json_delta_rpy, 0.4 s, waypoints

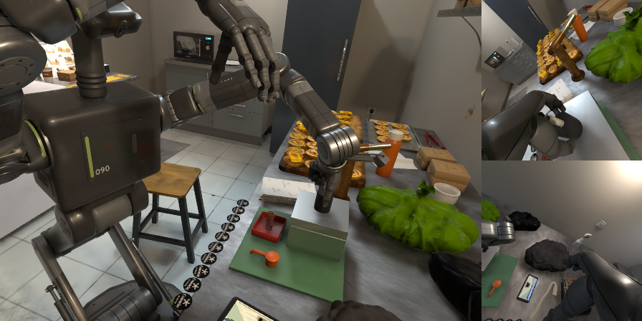R 434 46 502, 0 0 -100, 100 0 0, 96, tips 15 -12 123, 21 106 124, 4 106 125, -13 107 122, -28 104 102. L 512 359 168, 0 0 -100, 43 -90 0, 54, tips 15 -12 125, 24 -81 125, 6 -81 125, -10 -40 66, -22 -40 59. Base. Camera 716 -326 606, -53 71 -46, 78 62 7

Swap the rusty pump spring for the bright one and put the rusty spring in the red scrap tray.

{"right": {"position": {"x": 1.2, "y": -0.3, "z": -0.5}, "thumb": {"thumb_x": 0.0, "thumb_y": 0.1, "thumb_z": 0.0}}, "left": {"position": {"x": 0.7, "y": 0.1, "z": -1.6}, "rotation": {"roll": 0.0, "pitch": 0.1, "yaw": -0.1}, "grip": 0.42, "thumb": {"thumb_x": -0.7, "thumb_y": -7.2, "thumb_z": 0.0}, "index": {"index_x": 0.0, "index_y": 8.6, "index_z": 0.0}, "middle": {"middle_x": 0.0, "middle_y": 8.6, "middle_z": 0.0}, "ring": {"ring_x": 0.0, "ring_y": 0.0, "ring_z": 0.1}, "little": {"little_x": 0.2, "little_y": 0.0, "little_z": -0.7}}}
